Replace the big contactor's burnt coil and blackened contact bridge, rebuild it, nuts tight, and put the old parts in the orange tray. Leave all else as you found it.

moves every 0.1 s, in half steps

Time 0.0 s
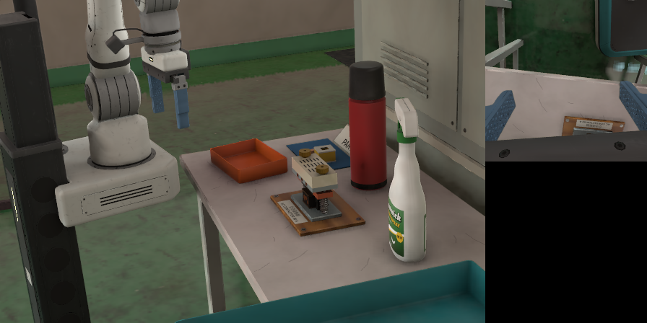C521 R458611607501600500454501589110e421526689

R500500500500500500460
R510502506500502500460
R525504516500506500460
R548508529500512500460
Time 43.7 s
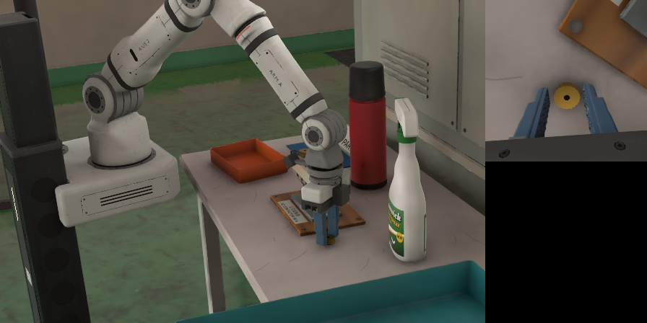C521 R529684620500600500561500579037e475562660

R500434504500536500500
R499420510500570500500
R497410524498592501500
R495412537498598501500
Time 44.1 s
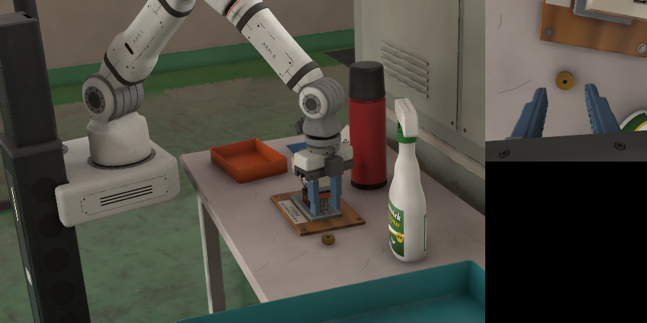C521 R528667623500600500591500541039e470553665

R495418553500598500500
R493428566500598500500
R491440576500600500500
R491452583500600500500
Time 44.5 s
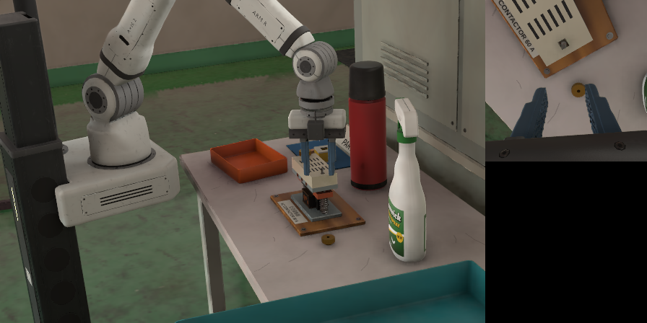C521 R527654637500600500596500474039e463543676

R489464588500598500500
R489472593500598500500
R489484597500600500500
R489492597500600500500
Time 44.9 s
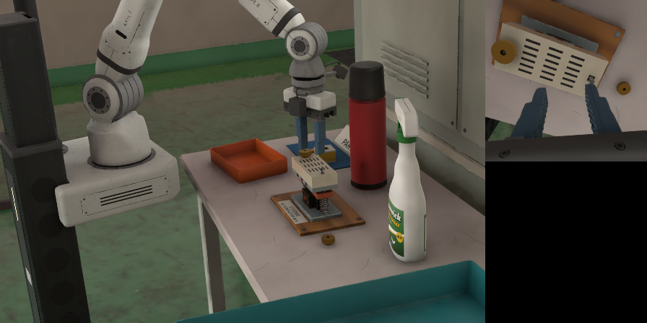C521 R525649656500600500557500418039e456536686

R488504595500600500500
R488514591500594500500
R492532568500576500500
R495544541500554500500
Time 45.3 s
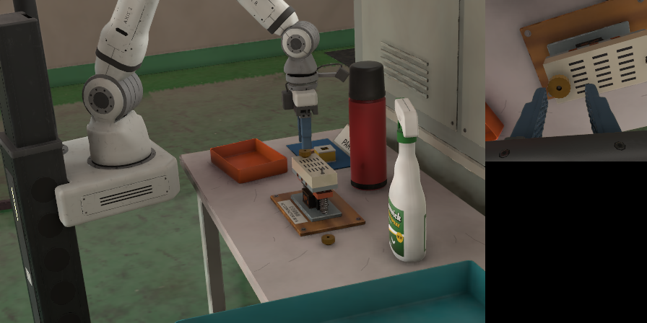C521 R523653672500600499502499400039e454534694

R498542517500528500500
R500530504
R500514500
R499506498
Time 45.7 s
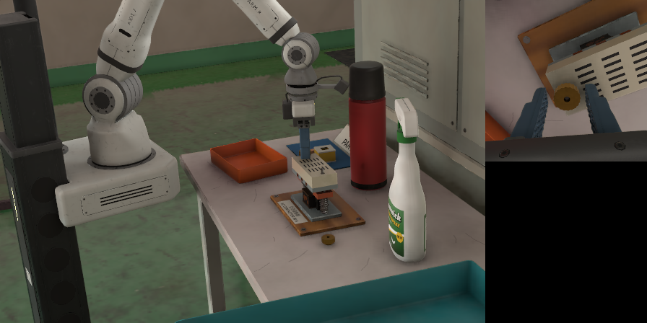C521 R523658673500600499494499400039e458536694

hold
hold
R500500500500500500480
hold
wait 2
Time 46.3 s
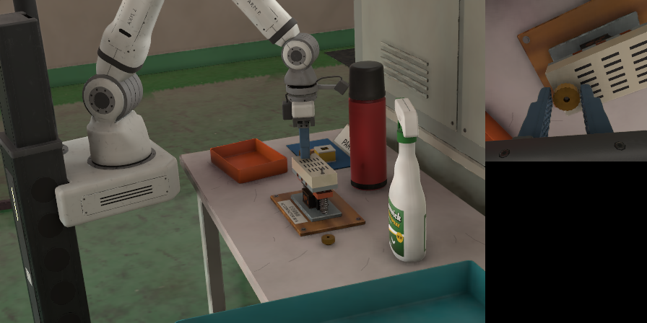C521 R523659673500600499494499400027e458536694

hold
hold
R500500500500498500500
R500500500502482499490
R500500500502458499500
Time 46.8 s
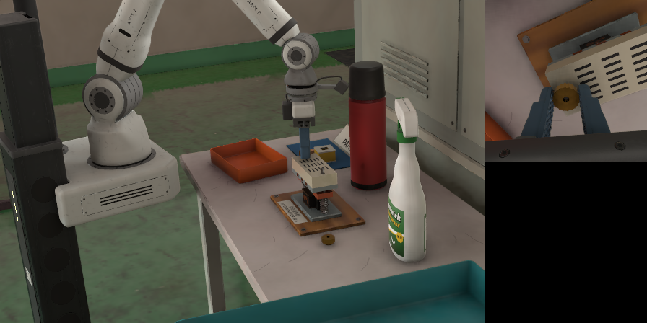C521 R523659673500600499498499400026e458536694

R500500500503426501500
R500500500503402501500
R500500500503388501500
R500500500503384501500
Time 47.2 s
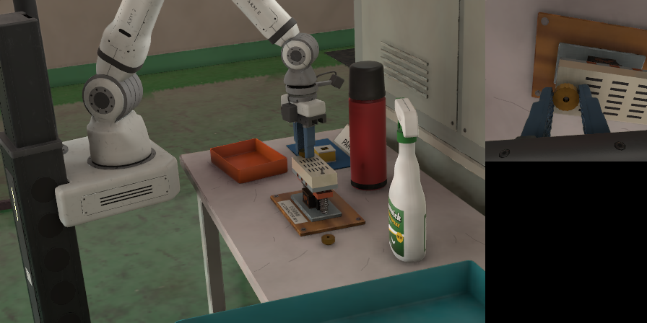C521 R523658673501600499557499418026e458536694

R500500500501384502500
R500500500501384502500
R500500500502384504500
R500500500502384504500
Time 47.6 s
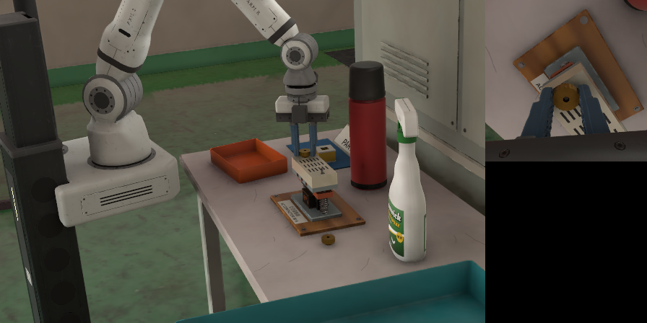C521 R523658673501600499599499485026e458536694

R500498500502386504500
R500498500502386504500
R500498500501384502500
R500498500499384503500
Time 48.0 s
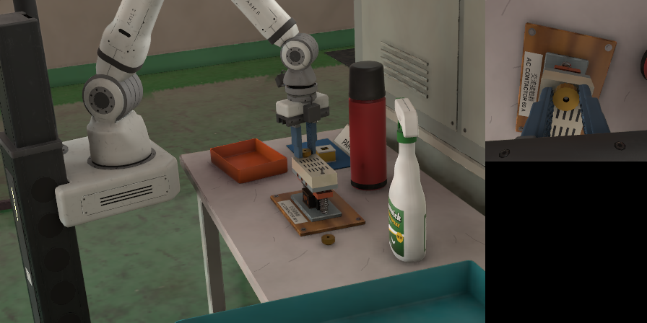C521 R523658673501600500580499561026e458536693

R500498500499384503500
R500498500499384503500
R500498500499384503500
R500498500499384503500
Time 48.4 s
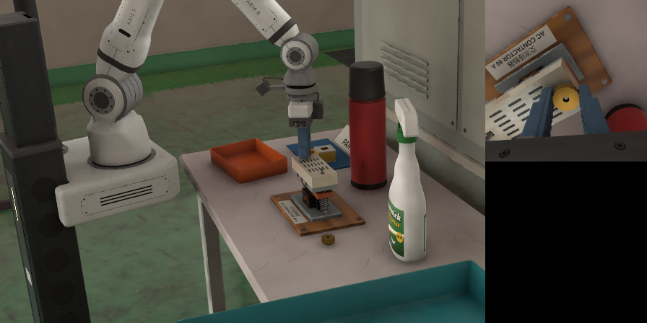C521 R523658673501600501511499599026e458536693

R500498500499384503500
R500498500500384500500
R500498500500384500500
R500498500500386500500
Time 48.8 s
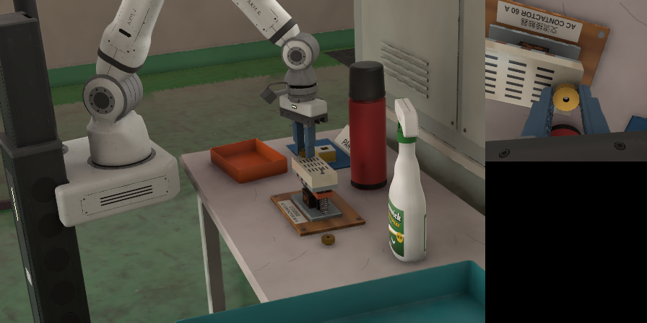C521 R523658673500600500435500576026e458536693

R500498500500386500500
R500498500500384500500
R500498500501384502500
R500498500501384502500
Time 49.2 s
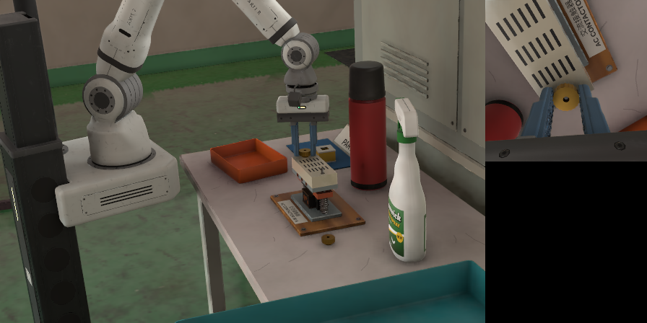C521 R523658673500600500400500506026e458536693

R500498500501384502500
R500498500501384502500
R500498500501386502500
R500498500501392502500
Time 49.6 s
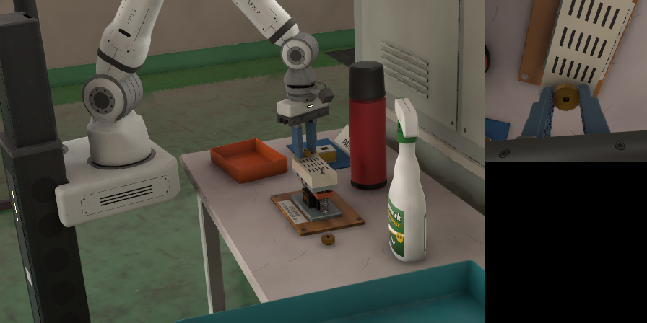C521 R523658673501600500426500432026e458536694

R500498500501430502500
R500498500501470502500
hold
hold
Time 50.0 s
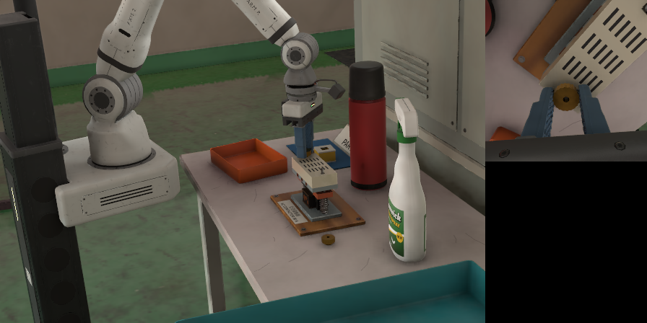C521 R523658673501600500451500413026e458536693

R500498500501548502510
R500498500501594502508
R500498500498618501500
R498500501498618501500
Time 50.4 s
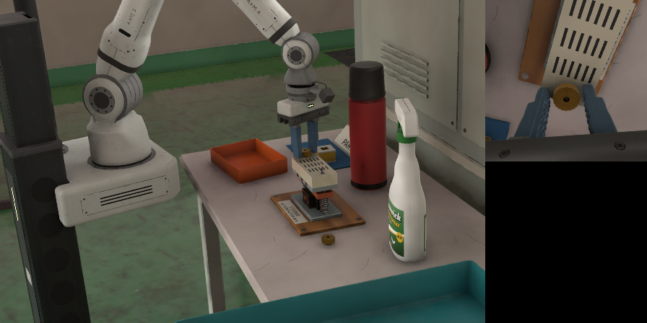C521 R523658673500600500415500448034e458536693

R498500501500620500500
R500500500500620500500
R500500500500620500500
R500500500500620500500
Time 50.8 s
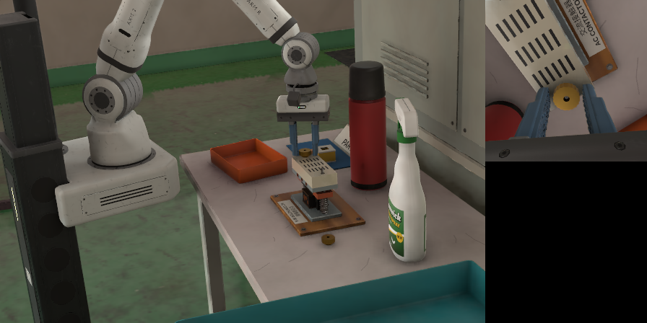C521 R523658673500600500404500528034e458536694

R500500500500620500500
R500500500500620500500
R500500500498618501500
R500500500498620501500
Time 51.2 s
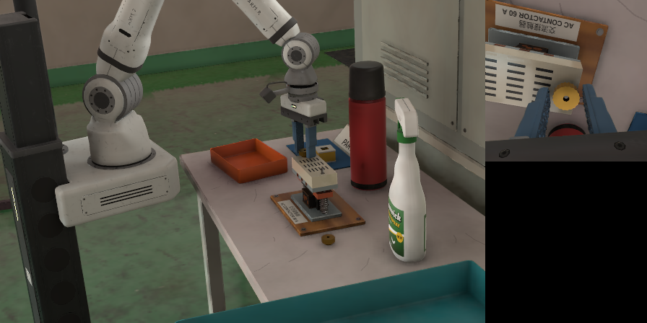C521 R523658673500600500457500590034e458536693

R500500500500620500500
R500500500500620500500
R500498500500620500500
R500498500500620500500
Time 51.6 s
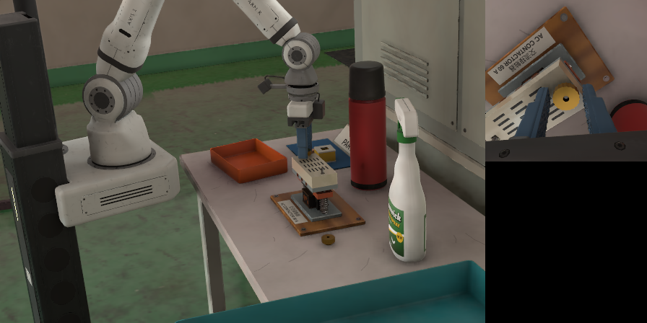C521 R523658673500600500538500592034e458536693

R500500500499618498500
R500500500497618499500
R498500501498620501500
R500500500500620500500
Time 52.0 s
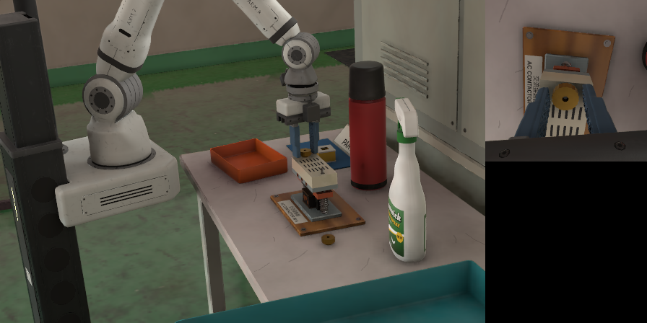C521 R523658673500600500594500534034e458536694

R500500500500620500500
R500500500499620498500
R500500500499620498500
R500498500500620500500
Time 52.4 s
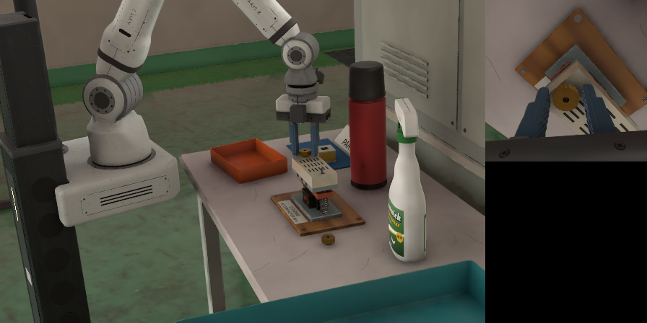C521 R523658673500600500588500452034e458536693

R500498500500620500500
R500500500498618501500
R500500500498618501500
R500500500500612500500
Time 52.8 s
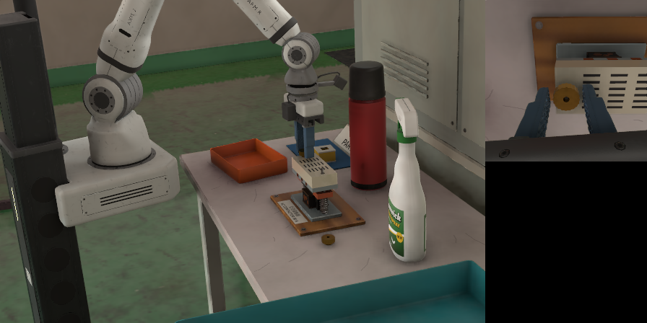C521 R523658673500600500524500403034e458536693

R500500500499574498500
hold
R500500500500506500500
hold
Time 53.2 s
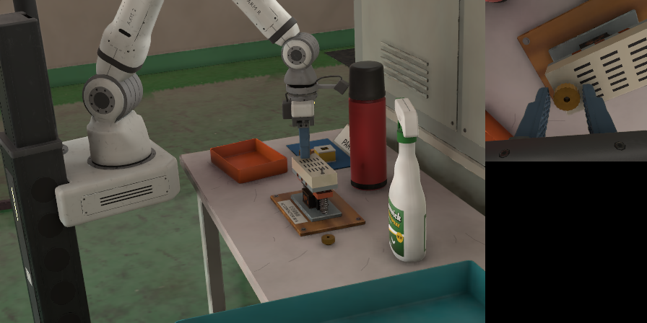C521 R523658673500600500491500400034e458536694

hold
R498498501500498500486
hold
R500500500
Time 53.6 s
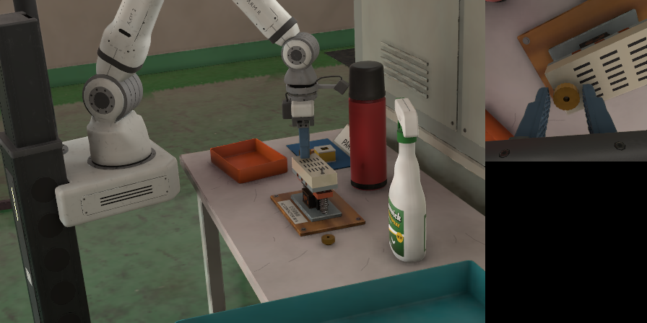C521 R523658673500600500491500400032e458536693

hold
hold
hold
R500500500500492500493
R500500500500454500500
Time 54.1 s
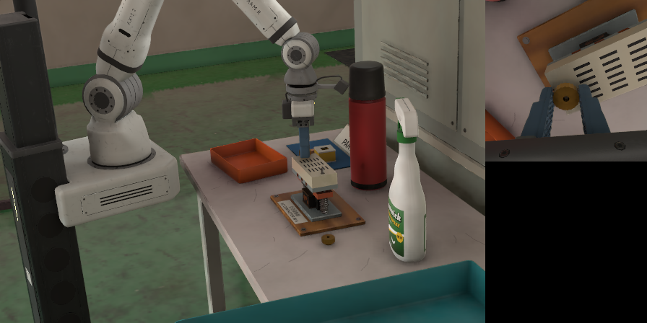C521 R523658673500600500493500400026e458536693

R500500500500412500504
R500500500500386500500
R500500500500380500500
R500500500501380502500
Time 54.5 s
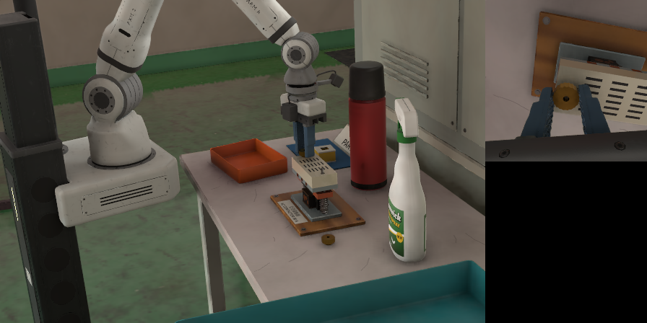C521 R523658673500600500559500419026e458536694

R500500500501380502500
R500500500501380502500
R500500500501380502500
R500500500501382502500
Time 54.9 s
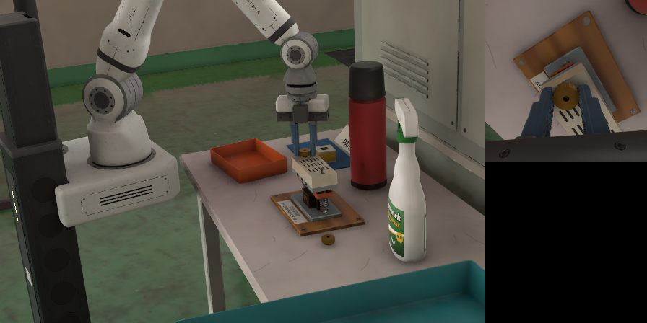C521 R523658673501600500600499490026e457536694

R500500500501382502500
R500500500501380502500
R500500500501380502500
R500500500501380502500
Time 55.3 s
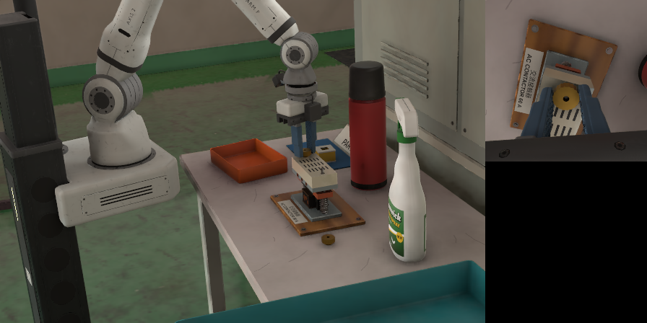C521 R523658673501600500574499567026e457536694

R500500500501380502500
R500500500499380503500
R500500500499380503500
R500500500499380503500
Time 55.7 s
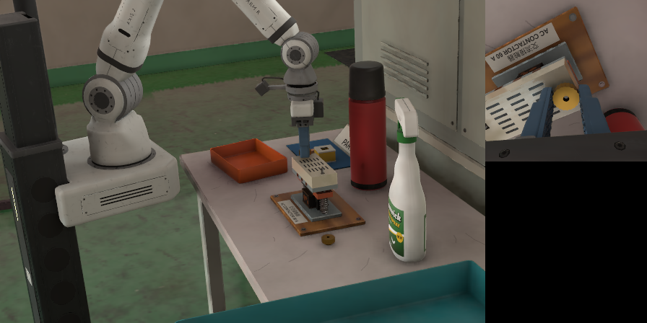C521 R523658673501600500500500600026e458536693

R500500500501380502500
R500500500501380502500
R500500500501380502500
R500500500501380502500
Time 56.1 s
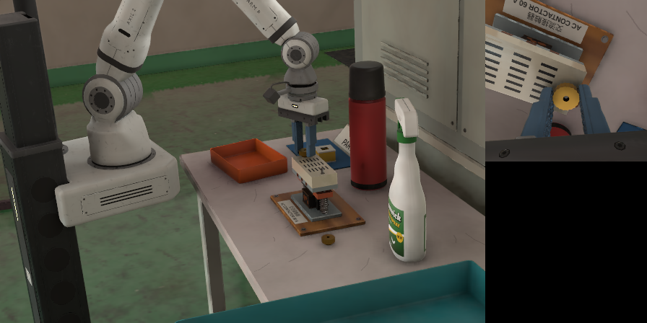C521 R523658673500600500425500567026e458536694

R500500500501380502500
R500500500501380502500
R500500500501382502500
R500500500501382502500
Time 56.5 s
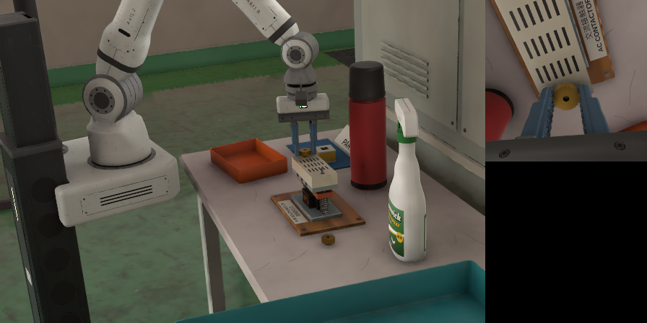C521 R523658673501600500401501489026e457536694

R500500500501380502500
R500500500501380502500
R500500500501388502500
R500500500501426502500
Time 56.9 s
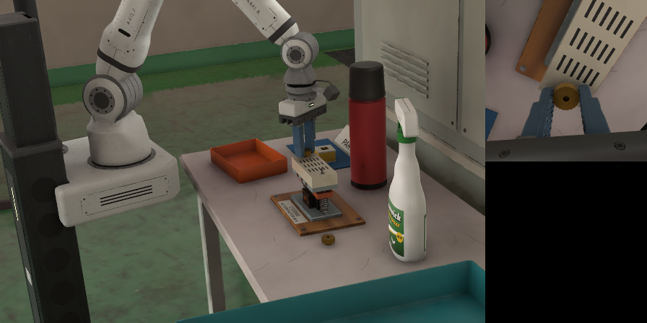C521 R523658673501600500440500420026e457536694

hold
hold
hold
R500500500498546501510
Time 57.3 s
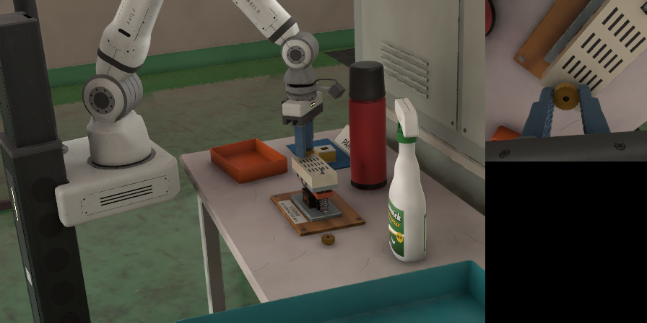C521 R523658673500600500451500413026e457536694

R500500500498592501508
R500500500500618500500
R500500500498620501500
R500500500498620501500
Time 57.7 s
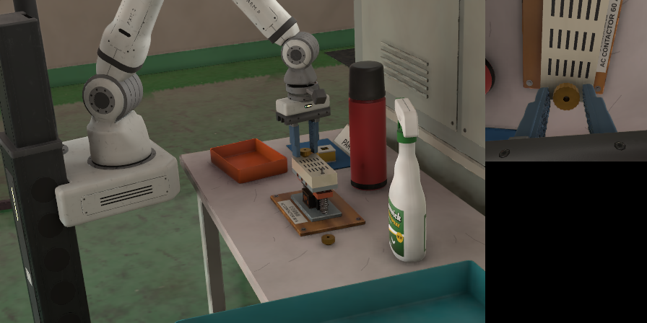C521 R523658673500600500406500467034e458536694

R500500500498620501500
R500500500500620500500
R500500500500620500500
R500500500500620500500
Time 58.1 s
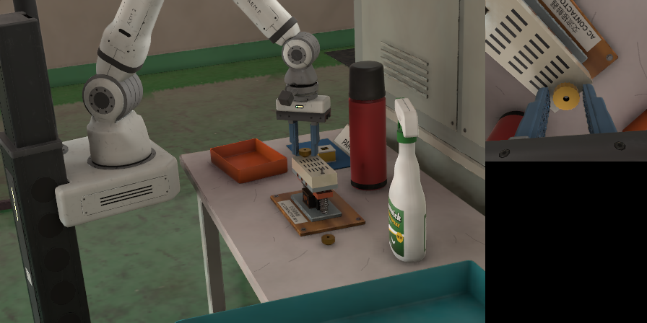C521 R523658673500600500412500548034e458536693

R500500500498620501500
R500500500497618499500
R500500500499618498500
R500500500500620500500
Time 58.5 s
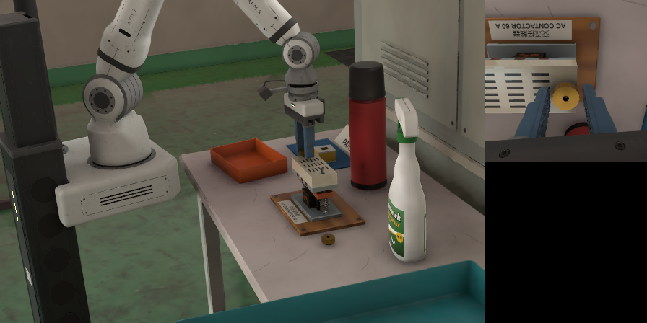C521 R523658673500600500476500597034e458536694

R499500498500620500500
R500500500500620500500
R498500501500620500500
R500500500500620500500
